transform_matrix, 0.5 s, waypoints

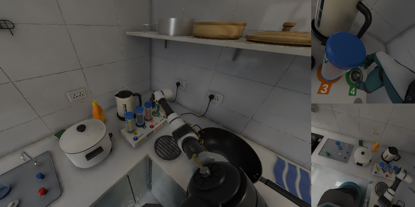R 563 -580 903, 0 0 -100, 96 -27 0, 44, tips 15 18 124, 24 76 126, 6 76 125, -10 40 64, -21 39 57. Base. Head -45 34. Camera 73 -69 1465, 56 -59 -58, -71 -71 2
matrix: 0.267 0.964 -0.001 0.563 0.964 -0.267 -0.002 -0.580 -0.002 0.000 -1.000 0.903; gripper: 0.044; thumb: 0.015 0.018 0.124; index: 0.024 0.076 0.126; middle: 0.006 0.076 0.125; ring: -0.010 0.040 0.064; little: -0.021 0.039 0.057
base: 0.000 0.000 0.000
head: -0.787 0.591

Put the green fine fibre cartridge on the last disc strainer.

matrix: 0.277 0.961 -0.002 0.563 0.961 -0.277 0.000 -0.580 0.000 -0.002 -1.000 1.023; middle: 0.006 0.077 0.125; ring: -0.010 0.040 0.066; little: -0.021 0.039 0.058
head: -0.786 0.592
